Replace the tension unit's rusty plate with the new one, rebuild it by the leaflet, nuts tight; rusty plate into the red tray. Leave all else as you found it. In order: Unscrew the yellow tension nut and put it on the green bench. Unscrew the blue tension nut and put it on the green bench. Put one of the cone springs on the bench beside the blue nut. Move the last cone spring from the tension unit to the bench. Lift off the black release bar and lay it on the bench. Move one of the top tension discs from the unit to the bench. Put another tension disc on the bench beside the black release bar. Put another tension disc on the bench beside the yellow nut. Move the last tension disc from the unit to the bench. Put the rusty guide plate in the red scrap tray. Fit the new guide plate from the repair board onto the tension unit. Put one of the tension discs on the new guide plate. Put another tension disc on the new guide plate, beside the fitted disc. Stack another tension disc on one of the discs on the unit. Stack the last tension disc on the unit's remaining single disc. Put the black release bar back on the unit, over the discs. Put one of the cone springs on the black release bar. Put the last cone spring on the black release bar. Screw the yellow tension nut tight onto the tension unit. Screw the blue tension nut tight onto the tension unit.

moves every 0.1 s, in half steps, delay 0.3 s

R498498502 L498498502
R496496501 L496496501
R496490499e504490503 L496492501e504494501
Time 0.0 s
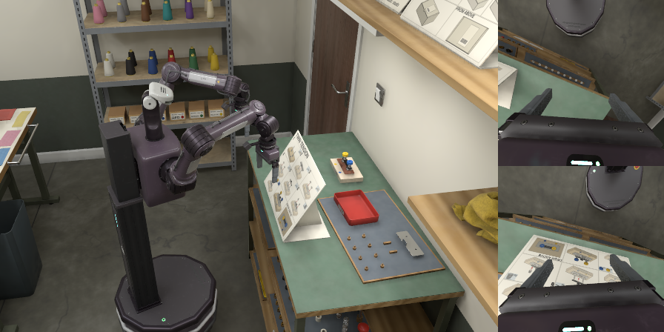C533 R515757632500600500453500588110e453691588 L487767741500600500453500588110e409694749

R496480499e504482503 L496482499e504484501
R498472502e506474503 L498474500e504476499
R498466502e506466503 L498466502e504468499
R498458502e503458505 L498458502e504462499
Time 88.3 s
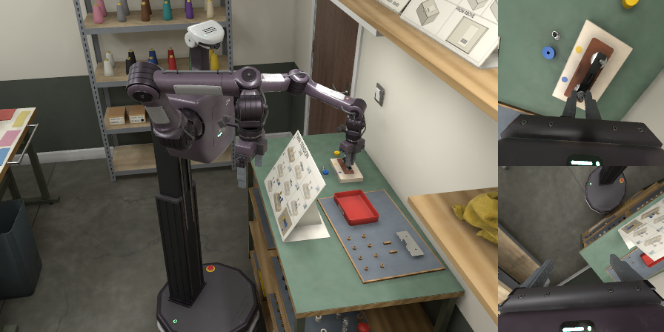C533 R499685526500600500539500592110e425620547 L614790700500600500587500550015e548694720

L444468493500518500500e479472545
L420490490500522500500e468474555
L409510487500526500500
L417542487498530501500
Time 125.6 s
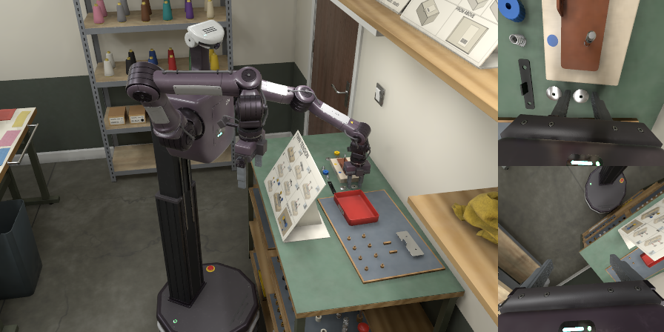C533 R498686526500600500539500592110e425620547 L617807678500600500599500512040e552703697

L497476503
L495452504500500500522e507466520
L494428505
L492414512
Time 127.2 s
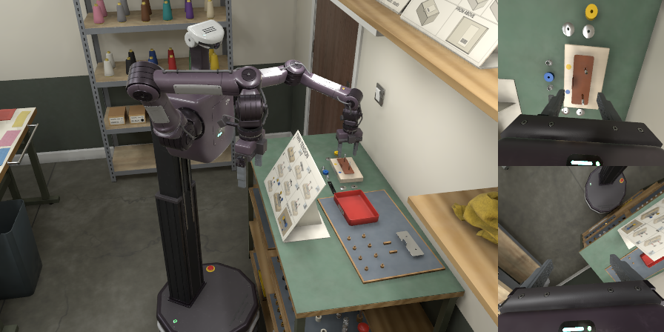C533 R498685526500600500539500592110e425620547 L611782708500600500599500512062e544687728

hold
hold
hold
hold
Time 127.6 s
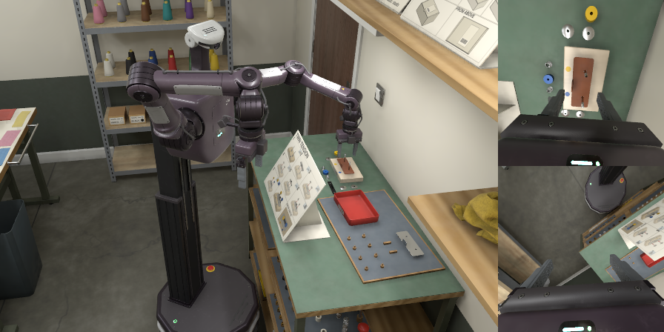C533 R499685526500600500539500592110e425620547 L611783709500600500599500512062e544687728

hold
L499504498
L497514500
L497536500
L497554500
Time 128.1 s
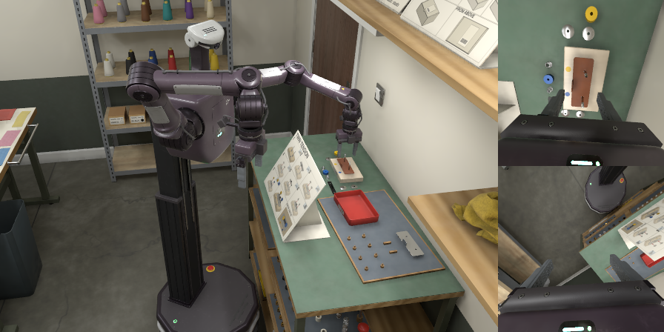C533 R499685526500600500539500592110e425620547 L611783709500600500599500512062e544687728

L497556500
L497548500e509520476
L497528500
L496512498
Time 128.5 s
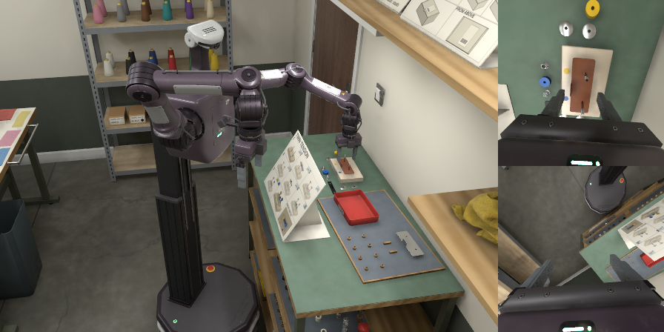C533 R498685526500600500539500592110e425620547 L611790709500600500599500512062e545690726

hold
L497498500
hold
L497498500500500500476
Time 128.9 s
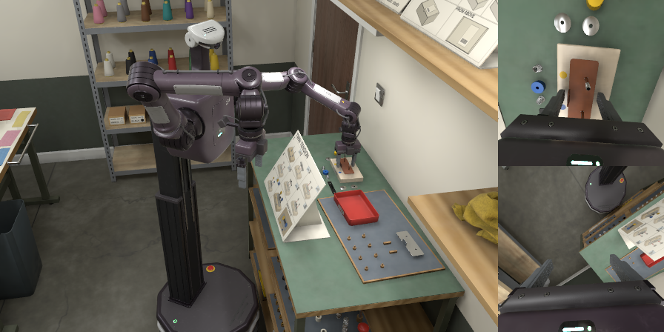C533 R499685526500600500539500592110e425620547 L611798709500600500599500512062e546693723

hold
hold
hold
hold
hold
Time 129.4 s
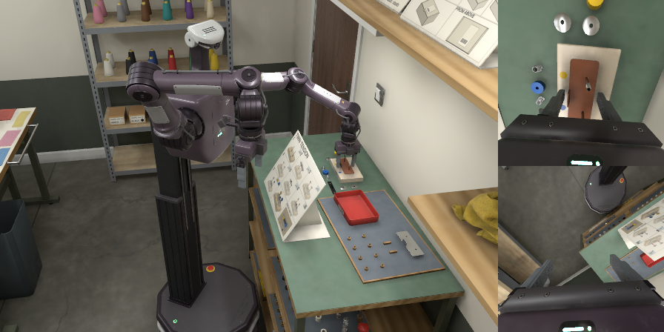C533 R499685526500600500539500592110e425620547 L611798709500600500599500512058e546694723

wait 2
L497476500
L497456500
L496460498
L496476498
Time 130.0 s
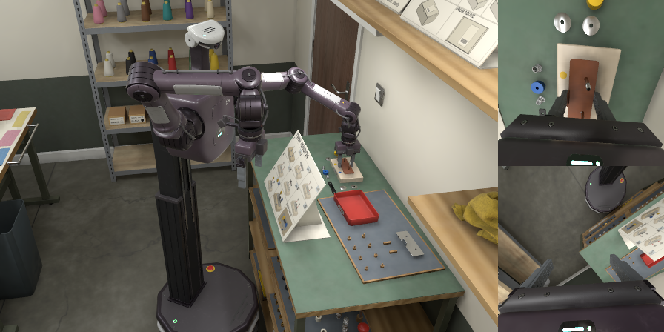C533 R499685526500600500539500592110e425620547 L611798709500600500599500512047e546693723

L497484500
L497480500
L496462498
L496442498
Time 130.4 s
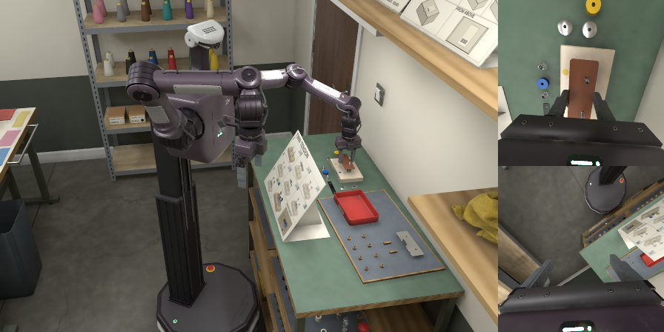C533 R498685526500600500539500592110e425620547 L611791709500600500599500512047e545690726

L496432498
L497436500
L497460500
hold
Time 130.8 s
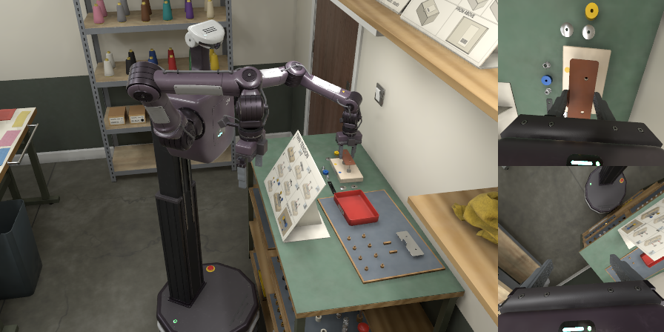C533 R499685526500600500539500592110e425620547 L611782709500600500599500512047e544686729

hold
hold
hold
hold
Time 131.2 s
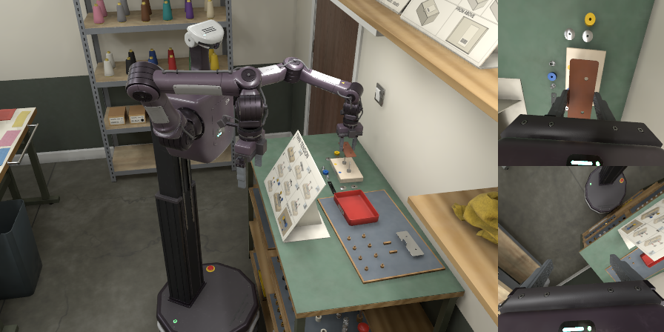C533 R499685526500600500539500592110e425620547 L611775709500600500599500512047e543684729

B502497497
B509489490
B518477480
B526465471
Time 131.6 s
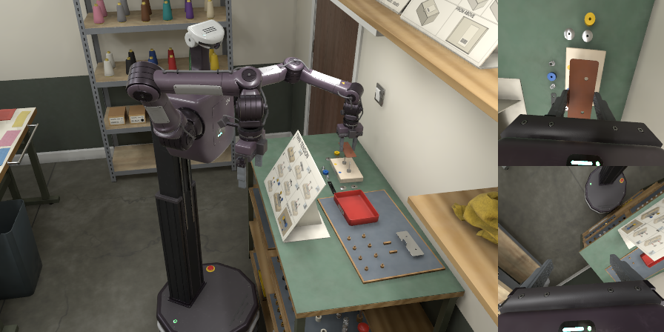C533 R498685526500600500540500592110e425620546 L611775708500600500599500512047e544684729

B531457465
B533454462
B533455462
B530459465
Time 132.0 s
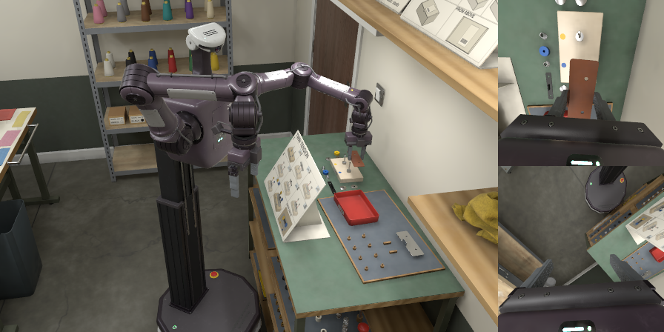C533 R494685509500600499546501589110e423620536 L619776684500600499600500505047e551684712

B524467472
B516478481
B507490491
hold
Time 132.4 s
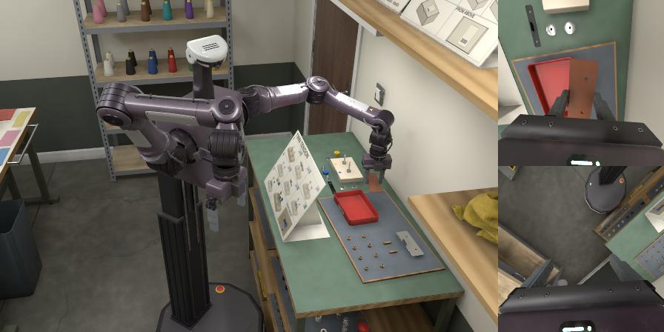C533 R481686476500600501556500583110e413620512 L627775635500600500600500493047e564684670

hold
hold
hold
L497496490
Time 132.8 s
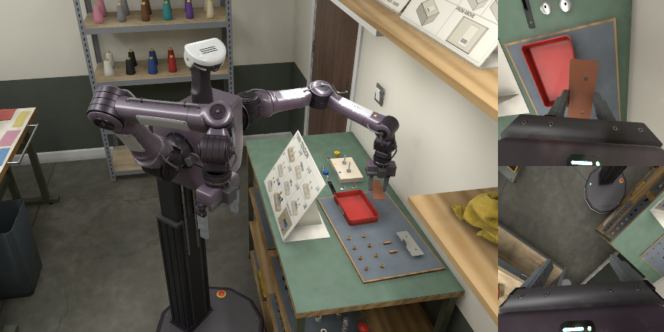C533 R479685475500600500557500582110e411620510 L627775631500600500600500492047e565684665

hold
hold
hold
hold
